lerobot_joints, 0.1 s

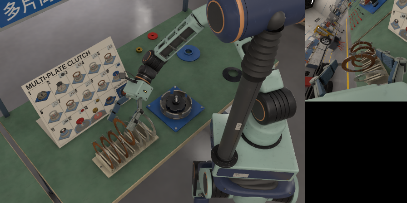R joints -23 56 46 109 41 44 -97, 48 511 161, -80 40 -44, 59 63 -50, 133. Torso joints 349. Base. Camera -616 339 1130, 63 4 -78, 7 -100 0
{"j1.pos": -23.1, "j2.pos": 56.1, "j3.pos": 45.8, "j4.pos": 108.6, "j5.pos": 40.8, "j6.pos": 43.7, "j7.pos": -97.3, "grip.pos": 97, "t1.pos": 349.1, "forward.pos": 0.0, "left.pos": 0.0, "turn_left.pos": 0.0}

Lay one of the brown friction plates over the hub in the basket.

{"j1.pos": -22.0, "j2.pos": 50.0, "j3.pos": 47.6, "j4.pos": 109.3, "j5.pos": 42.4, "j6.pos": 47.2, "j7.pos": -93.8, "grip.pos": 88, "t1.pos": 348.2, "forward.pos": 0.0, "left.pos": 0.0, "turn_left.pos": 0.0}
